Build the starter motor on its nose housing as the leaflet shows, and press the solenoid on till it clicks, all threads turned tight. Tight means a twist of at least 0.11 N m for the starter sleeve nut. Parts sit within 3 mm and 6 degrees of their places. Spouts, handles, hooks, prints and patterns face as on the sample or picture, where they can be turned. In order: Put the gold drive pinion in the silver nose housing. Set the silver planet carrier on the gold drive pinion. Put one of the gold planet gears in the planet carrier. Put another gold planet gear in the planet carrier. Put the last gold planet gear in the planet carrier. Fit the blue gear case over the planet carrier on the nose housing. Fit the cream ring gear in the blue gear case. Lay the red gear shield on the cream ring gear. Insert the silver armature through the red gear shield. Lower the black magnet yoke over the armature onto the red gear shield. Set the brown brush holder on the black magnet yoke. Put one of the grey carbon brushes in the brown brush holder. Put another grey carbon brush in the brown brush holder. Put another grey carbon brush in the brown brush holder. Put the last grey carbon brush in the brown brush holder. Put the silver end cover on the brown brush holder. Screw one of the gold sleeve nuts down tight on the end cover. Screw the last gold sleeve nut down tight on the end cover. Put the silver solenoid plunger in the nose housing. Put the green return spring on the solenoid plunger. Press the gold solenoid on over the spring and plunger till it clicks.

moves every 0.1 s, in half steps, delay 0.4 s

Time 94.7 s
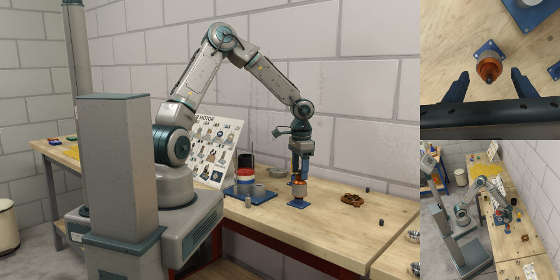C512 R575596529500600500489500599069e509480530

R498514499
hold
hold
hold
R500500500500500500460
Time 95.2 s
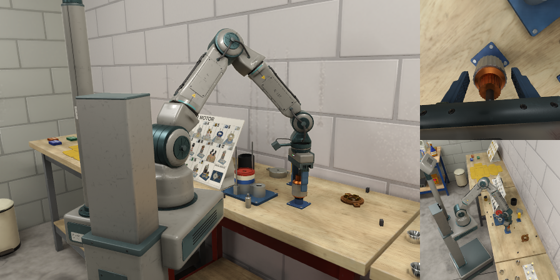C512 R575604529500600500489500599069e513484531

R500500500500500500460
R500500500500500500460
R502500501500500500490
R502492501500500500490
R500480500500500500490
R500454500e473480497
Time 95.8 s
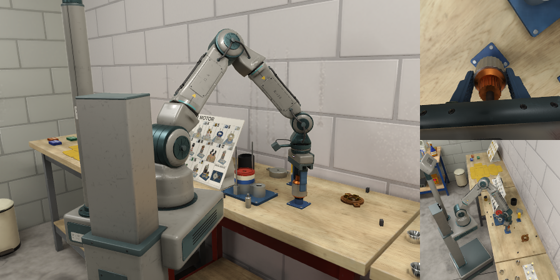C512 R575604529500600500489500599051e513484531

R497424501501500498500
R485402512
R464398524
R443408539
R429420549
R421430553
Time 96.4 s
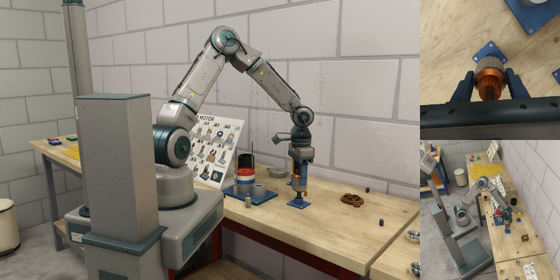C512 R574591529500600500489500599051e505478529

R417438555
R413446557
R414450560
R412462559e446482473
R415476558e455488482
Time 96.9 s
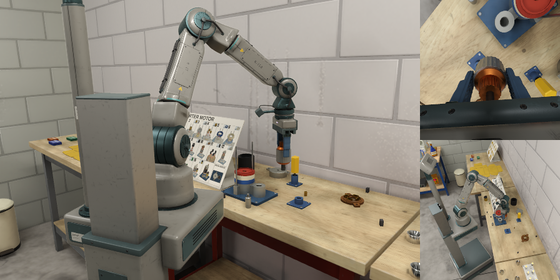C512 R556572542500600500489500599051e485466521

R426500549e470496494
R450528531e487506515
R474552517e499514533
R491562506e510522543
R498554499e512520537
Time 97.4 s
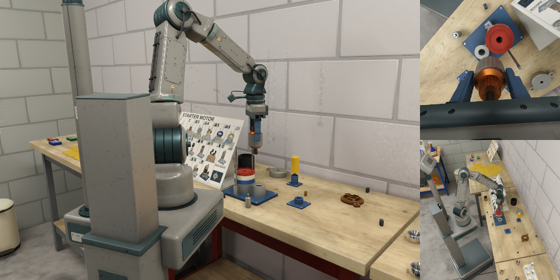C512 R534565557500600500489500599051e471461515

R499536497500500500500e509514526
R501516498e508508513
Re503502502
hold
hold
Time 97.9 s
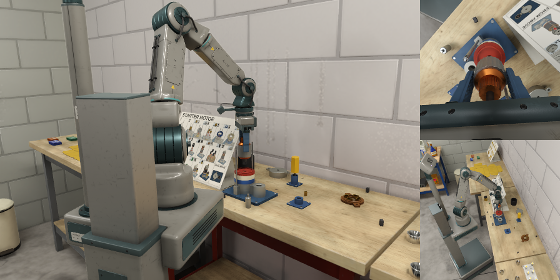C512 R531579559500600500489500599051e472465524

hold
hold
R498498499
R498504499
R498506499
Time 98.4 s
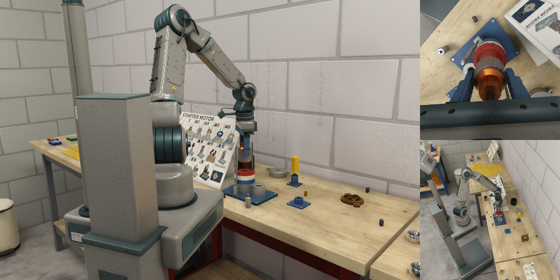C512 R531580559500600500489500599051e473466524

R500506500
R500504500
R498506499
R498506499
R501506498
R501504498
